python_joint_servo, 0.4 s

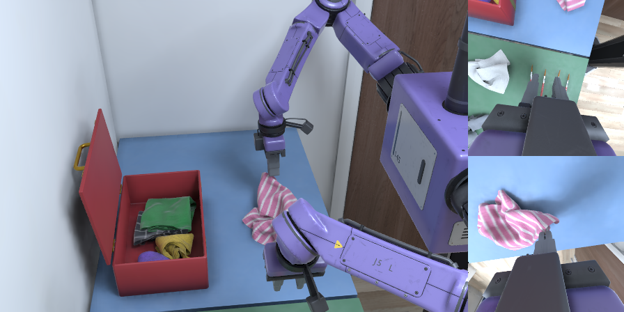R joints 141 47 34 127 -46 -75 76, 390 -211 96, -6 -1 -100, 3 -100 1, 2. L joints 142 72 46 118 -31 -89 -24, 431 246 188, 1 -37 -93, -100 -3 0, 30. Torso joints 670. Base. Camera 560 856 890, -5 -82 -57, -100 7 -2
right.servo_j([2.467, 0.829, 0.597, 2.216, -0.799, -1.317, 1.329])
right.gripper.move(0.002)
left.servo_j([2.480, 1.259, 0.801, 2.058, -0.548, -1.560, -0.427])
left.gripper.move(0.030)
torso.move(0.670)
base.move(0.000, 0.000, 0.000)

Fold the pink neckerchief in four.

right.servo_j([2.413, 0.944, 0.481, 2.207, -0.979, -1.267, 1.251])
right.gripper.move(0.003)
left.servo_j([2.480, 1.258, 0.801, 2.057, -0.548, -1.561, -0.427])
